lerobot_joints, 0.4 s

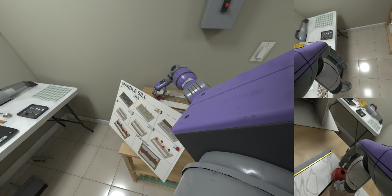R joints 55 54 1 35 78 -86 -91, 439 -565 52, 0 0 -100, 69 72 0, 35, tips 15 22 124, 24 71 125, 6 71 125, -10 40 66. L joints 137 20 -60 21 68 -116 -28, 559 292 503, -37 21 -91, -79 44 42, 30, tips 15 -24 125, 23 -69 125, 6 -69 125, -10 -40 66. Torso joints 472. Base. Head -49 41. Camera 122 -63 548, 50 -56 -66, -75 -66 0
{"right_j1.pos": 55.4, "right_j2.pos": 54.0, "right_j3.pos": 1.4, "right_j4.pos": 35.4, "right_j5.pos": 77.9, "right_j6.pos": -86.4, "right_j7.pos": -90.6, "right_grip.pos": 36, "right_thumb_x.pos": 14.5, "right_thumb_y.pos": 21.9, "right_thumb_z.pos": 124.0, "right_index_x.pos": 23.9, "right_index_y.pos": 71.4, "right_index_z.pos": 125.5, "right_middle_x.pos": 5.8, "right_middle_y.pos": 71.5, "right_middle_z.pos": 124.9, "right_ring_x.pos": -9.7, "right_ring_y.pos": 40.0, "right_ring_z.pos": 66.2, "left_j1.pos": 136.9, "left_j2.pos": 20.4, "left_j3.pos": -60.4, "left_j4.pos": 21.3, "left_j5.pos": 68.0, "left_j6.pos": -115.7, "left_j7.pos": -27.6, "left_grip.pos": 31, "left_thumb_x.pos": 15.2, "left_thumb_y.pos": -24.4, "left_thumb_z.pos": 124.6, "left_index_x.pos": 23.4, "left_index_y.pos": -69.1, "left_index_z.pos": 124.9, "left_middle_x.pos": 5.9, "left_middle_y.pos": -69.2, "left_middle_z.pos": 125.2, "left_ring_x.pos": -10.1, "left_ring_y.pos": -40.2, "left_ring_z.pos": 65.8, "t1.pos": 471.8, "forward.pos": 0.0, "left.pos": 0.0, "turn_left.pos": 0.0, "pan.pos": -48.6, "tilt.pos": 41.3}

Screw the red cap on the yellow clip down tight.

{"right_j1.pos": 53.9, "right_j2.pos": 54.0, "right_j3.pos": 2.3, "right_j4.pos": 36.8, "right_j5.pos": 78.1, "right_j6.pos": -85.1, "right_j7.pos": -88.5, "right_grip.pos": 26, "right_thumb_x.pos": 15.6, "right_thumb_y.pos": 23.7, "right_thumb_z.pos": 124.0, "right_index_x.pos": 24.0, "right_index_y.pos": 69.3, "right_index_z.pos": 125.5, "right_middle_x.pos": 7.0, "right_middle_y.pos": 70.5, "right_middle_z.pos": 124.9, "right_ring_x.pos": -9.7, "right_ring_y.pos": 40.0, "right_ring_z.pos": 65.6, "left_j1.pos": 136.9, "left_j2.pos": 20.4, "left_j3.pos": -60.4, "left_j4.pos": 21.3, "left_j5.pos": 68.0, "left_j6.pos": -115.7, "left_j7.pos": -27.6, "left_grip.pos": 31, "left_thumb_x.pos": 15.4, "left_thumb_y.pos": -24.1, "left_thumb_z.pos": 124.7, "left_index_x.pos": 23.4, "left_index_y.pos": -69.1, "left_index_z.pos": 124.9, "left_middle_x.pos": 5.9, "left_middle_y.pos": -69.4, "left_middle_z.pos": 125.8, "left_ring_x.pos": -10.1, "left_ring_y.pos": -40.2, "left_ring_z.pos": 65.9, "t1.pos": 471.8, "forward.pos": 0.0, "left.pos": 0.0, "turn_left.pos": 0.0, "pan.pos": -48.4, "tilt.pos": 41.3}
